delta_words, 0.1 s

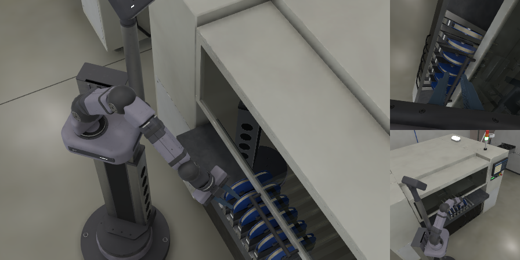R 138 1746 948, 56 83 5, 64 -47 61, 29. Camera 2848, 0 81 58, 100 0 0

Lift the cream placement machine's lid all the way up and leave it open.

R right 34 down 26 away 2 tipaway 5 cw 7 tipright 1
